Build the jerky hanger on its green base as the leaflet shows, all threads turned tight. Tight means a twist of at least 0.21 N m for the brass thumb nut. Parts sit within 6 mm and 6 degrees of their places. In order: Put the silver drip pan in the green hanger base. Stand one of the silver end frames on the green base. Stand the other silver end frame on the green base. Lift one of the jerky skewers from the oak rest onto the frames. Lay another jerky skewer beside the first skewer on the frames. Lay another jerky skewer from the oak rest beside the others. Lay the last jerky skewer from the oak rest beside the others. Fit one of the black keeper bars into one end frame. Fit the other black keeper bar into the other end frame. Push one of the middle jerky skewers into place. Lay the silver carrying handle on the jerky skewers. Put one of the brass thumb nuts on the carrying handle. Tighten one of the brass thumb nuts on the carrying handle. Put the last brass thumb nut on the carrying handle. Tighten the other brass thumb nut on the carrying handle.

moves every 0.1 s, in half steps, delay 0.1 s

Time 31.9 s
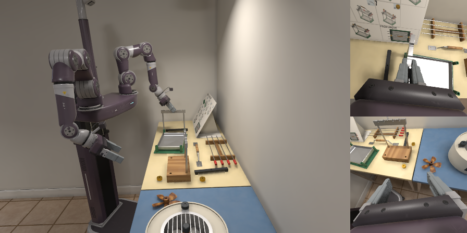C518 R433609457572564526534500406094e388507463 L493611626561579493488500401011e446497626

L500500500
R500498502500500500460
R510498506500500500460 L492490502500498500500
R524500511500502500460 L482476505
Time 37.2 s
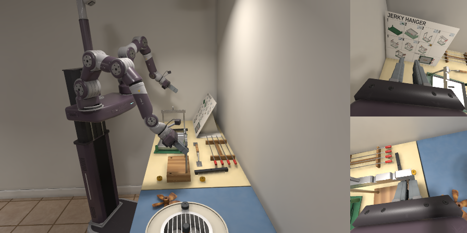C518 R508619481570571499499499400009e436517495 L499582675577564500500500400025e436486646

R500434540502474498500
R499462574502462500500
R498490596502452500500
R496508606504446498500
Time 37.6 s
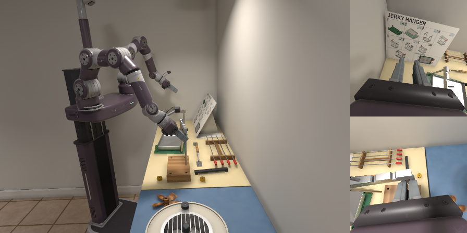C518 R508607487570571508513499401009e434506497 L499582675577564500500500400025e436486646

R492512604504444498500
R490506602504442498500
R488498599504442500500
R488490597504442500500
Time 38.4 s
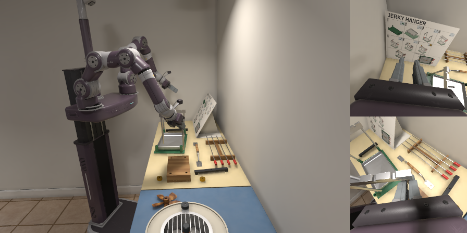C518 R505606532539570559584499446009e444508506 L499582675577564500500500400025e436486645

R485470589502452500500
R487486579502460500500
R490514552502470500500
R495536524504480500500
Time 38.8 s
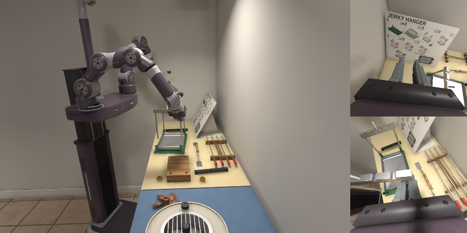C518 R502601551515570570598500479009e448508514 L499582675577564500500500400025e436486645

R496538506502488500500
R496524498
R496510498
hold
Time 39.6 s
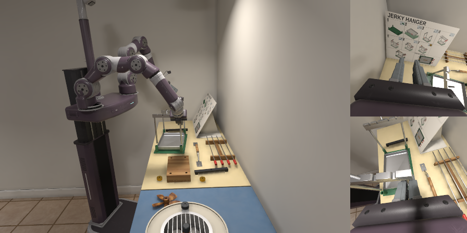C518 R502609555508570571599499489009e452516515 L499582675577564500500500400025e436486645

hold
hold
hold
hold
R496500500500498502500
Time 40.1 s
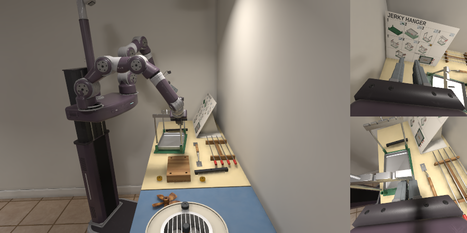C518 R502609555508569572599500489009e452516515 L499582675577564500500500400025e436486645

R494504500500496502500
R494506500498494500500
R494504500498492500500
R494504500
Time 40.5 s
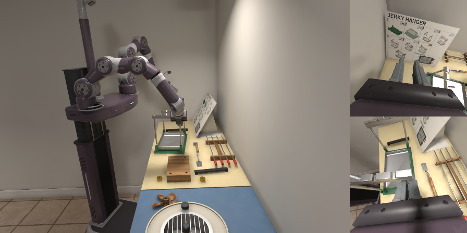C518 R501610555505570571600500493009e452517515 L499582675577564500500500400025e436486645

R496506500500498502500
R496506498
R498504498
R498504498
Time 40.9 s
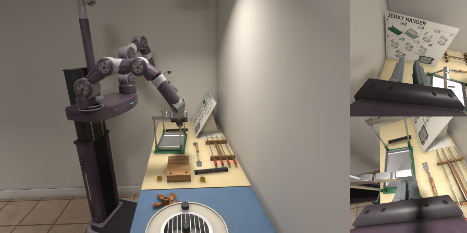C518 R501612555503570571600500495009e453519516 L499582675577564500500500400025e436486645

R496510498
R498498498
hold
R498498500
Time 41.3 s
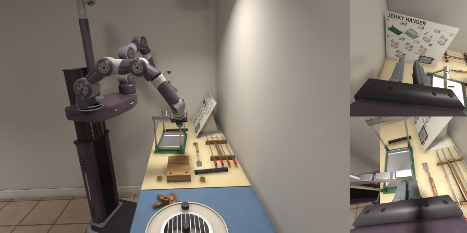C518 R501612555504570571600500495009e453520515 L499582675577564500500500400025e436486646

hold
hold
hold
R496492498
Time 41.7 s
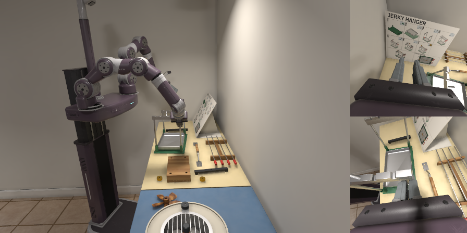C518 R501612555504571571600500495009e453519516 L499582675577564500500500400025e436486645

R496488500
hold
R498494498
hold
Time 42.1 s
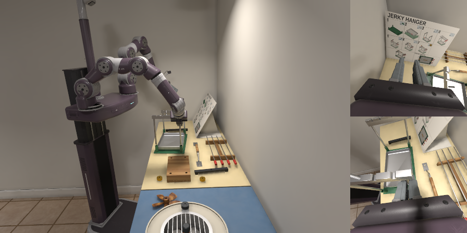C518 R501610555504571571600500495009e453518516 L499582675577564500500500400025e436486645

hold
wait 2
R496498498500498500500
R498500496
R498502498500500500500
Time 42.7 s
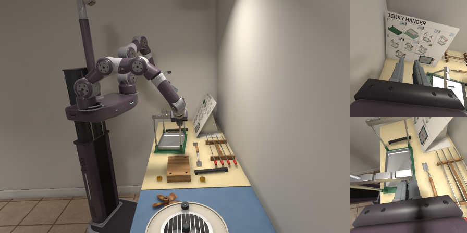C518 R501610555503571571600500495009e453518516 L499582675577564500500500400025e436486645

R498504498
R496504498500500500500
R496506498
R496508500
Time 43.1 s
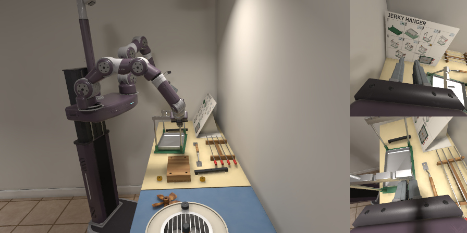C518 R501612555504571570600500495009e453519516 L499582675577564500500500400025e436486645

R496508500
R496508500
R498508500
R498508500
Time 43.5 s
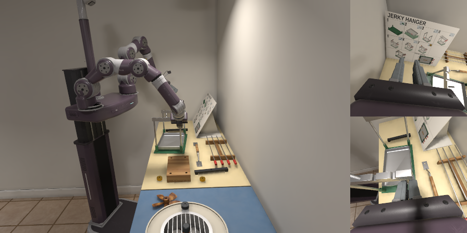C518 R501614555504571570600499495009e454521516 L499582675577564500500500400025e436486645

R496508500
R496508498
R496510498
R496510500
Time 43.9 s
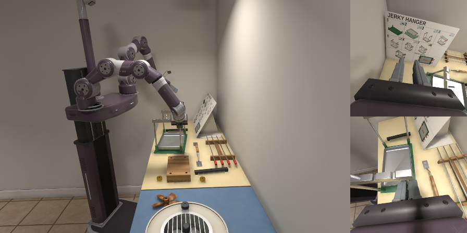C518 R501616555504571570600499495009e454523516 L499582675577564500500500400025e436486645

R498508500
R496508500
R496508500
R496508500
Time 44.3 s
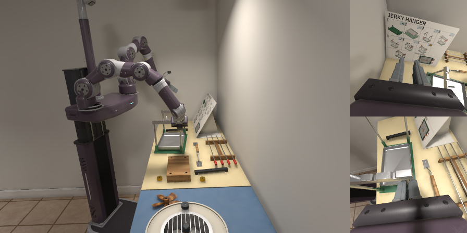C518 R501619555504571570600499495009e455525516 L499582675577564500500500400025e436486645

R496508500
R496508498
R496508498
R498508500
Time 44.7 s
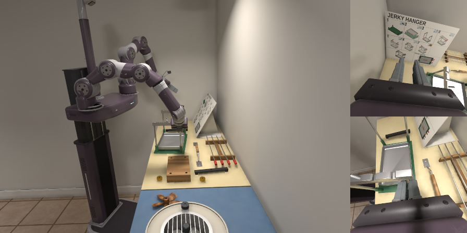C518 R501622555504571570600499495009e455527516 L499582675577564500500500400025e436486645

R498506500
hold
hold
R498498498
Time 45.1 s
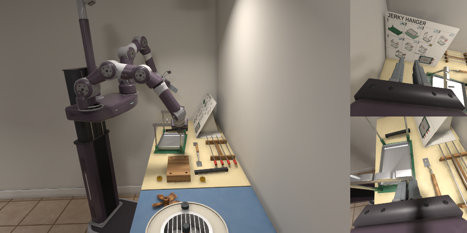C518 R501623555503571570600500496009e456528516 L499582675577564500500500400025e436486645

hold
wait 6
R498498498500500500517
hold
hold
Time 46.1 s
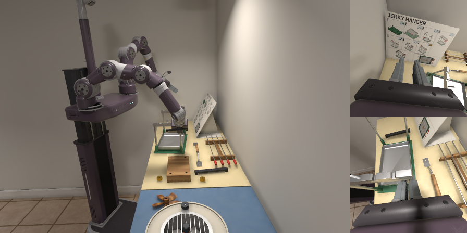C518 R501623554503571571600500495010e456529515 L499582675577564500500500400025e436486645

hold
R496496498 L498498496500500500489
R496486488 L507504484502506498500
R495474474500500498500 L519510465506512498500
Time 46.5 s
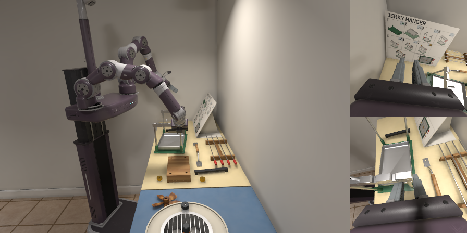C518 R501623554503571571600500495026e456528515 L499582675577564500500500400014e436486645

R492458456500502498500 L532516447512520498500
R490448440500504500500 L543522430516530495500
R481450425500510500500 L549526418520540493500
R469460413502518500500 L551528412522548491500
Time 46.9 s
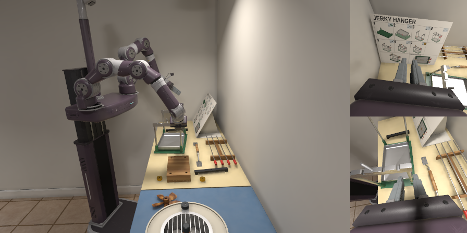C518 R500615546505571570600499493026e453521510 L506586664577563493486507401014e441489643

R454476410502524502500 L549528414524552491500
R446490410502526502500 L547528418524552491500
R441500412502528500500 L543526422524552491500
R439504414502532500500 L541526424524552491500
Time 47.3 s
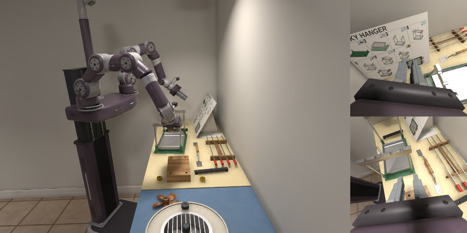C518 R492609527517570569597499477026e445512498 L518593646575562476452525416014e450496641

R437504414502534502500 L541526424524552489500
R437504416502536502500 L541526424524552489500
R437504416502536500500 L543528422526552491500
R437502414502538500500 L545528422526550491500
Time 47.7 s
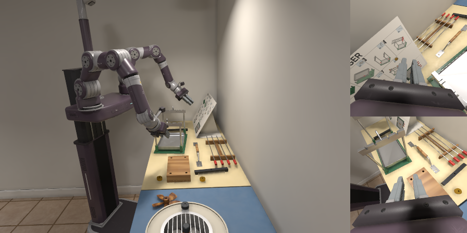C518 R481610510532569565590500456026e434509486 L526599632568562461430540441014e460503637

R435500414502538500500 L547530420524548491500
R435498416502538500500 L545530422522544493500
R433496415502538498500 L541526430518536493500
R433496417500536498500 L536520441512528494500
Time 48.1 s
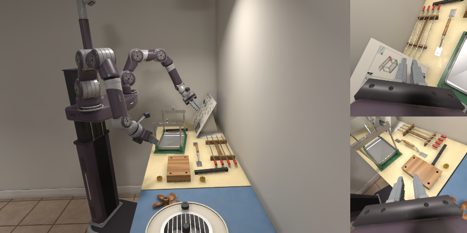C518 R468610492550567555574500433026e420507476 L537606615555567450417552478014e471510630

R431496419500534498500 L526516457508518496500
R429494421502532500500 L517510471506512498500
R427492425502528500500 L507504486
R429492433500524498500
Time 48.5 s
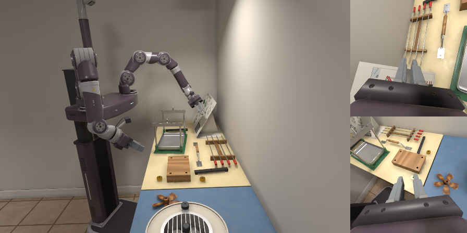C518 R452609471565565539551500414026e405506468 L544611603547570447417555499014e477515625

R436492446500520498500
R442492458500516500500
R453494474498510500500
R465496485498506500500
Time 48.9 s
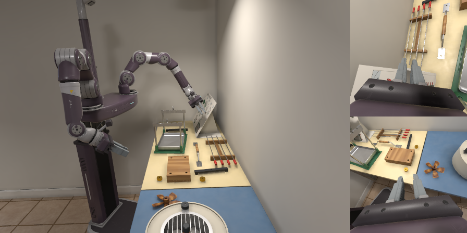C518 R438608459571564529537500407026e392506464 L545611602547570446417556500014e477515625

R480496495
hold
hold
hold
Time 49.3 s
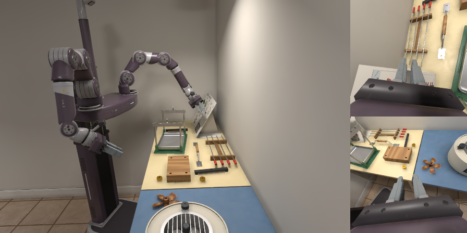C518 R433607457572564526535499406026e388505464 L545611602547570447417556500014e477515625

hold
hold
R498500502 L498498502
L498498504
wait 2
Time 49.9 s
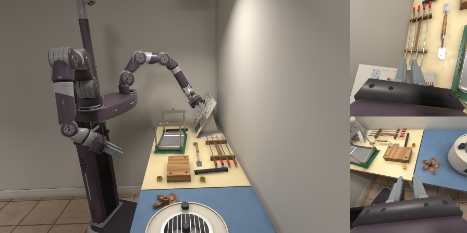C518 R433607457572564526535499406026e388505464 L545611602547570447417556500014e477515625

hold
B501497500
B504487500
B509473501
R498502492 B514460502
